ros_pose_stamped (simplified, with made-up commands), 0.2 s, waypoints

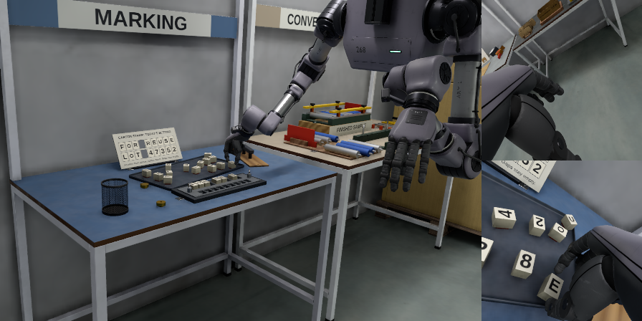R 165 -600 36, 0 0 -100, 1 -100 0, 21, tips 15 22 124, 23 71 125, 5 43 74, -11 40 66, -27 38 60. L 380 331 260, 1 0 -100, -91 -42 -1, 96, tips 15 12 123, 26 -105 124, 5 -106 125, -16 -106 122, -40 -102 103. Base. Camera 1109 854 501, -54 -80 -26, -83 55 5
right_pose: {position: {x: 0.1653, y: -0.5998, z: 0.0365}, orientation: {x: 1.000, y: 0.006, z: 0.002, w: 0.001}}
right_gripper: {position: 0.0205}
right_thumb: {thumb_x: 0.0146, thumb_y: 0.0216, thumb_z: 0.1241}
right_index: {index_x: 0.0226, index_y: 0.0708, index_z: 0.1255}
right_middle: {middle_x: 0.0050, middle_y: 0.0435, middle_z: 0.0743}
right_ring: {ring_x: -0.0113, ring_y: 0.0399, ring_z: 0.0659}
right_little: {little_x: -0.0271, little_y: 0.0379, little_z: 0.0596}
left_pose: {position: {x: 0.3798, y: 0.3305, z: 0.2602}, orientation: {x: -0.843, y: 0.537, z: -0.001, w: 0.002}}
left_gripper: {position: 0.0960}
left_thumb: {thumb_x: 0.0150, thumb_y: 0.0120, thumb_z: 0.1231}
left_index: {index_x: 0.0259, index_y: -0.1054, index_z: 0.1244}
left_middle: {middle_x: 0.0050, middle_y: -0.1062, middle_z: 0.1253}
left_ring: {ring_x: -0.0161, ring_y: -0.1063, ring_z: 0.1217}
left_little: {little_x: -0.0397, little_y: -0.1020, little_z: 0.1032}
base: {forward: 0.0000, left: 0.0000, turn_left: 0.000}

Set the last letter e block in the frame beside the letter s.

right_pose: {position: {x: 0.1656, y: -0.5999, z: 0.0334}, orientation: {x: 1.000, y: 0.006, z: 0.002, w: 0.001}}
right_gripper: {position: 0.0148}
right_thumb: {thumb_x: 0.0155, thumb_y: 0.0255, thumb_z: 0.1240}
right_index: {index_x: 0.0226, index_y: 0.0670, index_z: 0.1255}
right_middle: {middle_x: 0.0050, middle_y: 0.0439, middle_z: 0.0740}
right_ring: {ring_x: -0.0115, ring_y: 0.0400, ring_z: 0.0656}
right_little: {little_x: -0.0274, little_y: 0.0379, little_z: 0.0597}
left_pose: {position: {x: 0.3799, y: 0.3305, z: 0.2603}, orientation: {x: -0.843, y: 0.537, z: -0.002, w: 0.002}}
left_thumb: {thumb_x: 0.0150, thumb_y: 0.0119, thumb_z: 0.1231}
base: {forward: 0.0001, left: -0.0001, turn_left: 0.000}
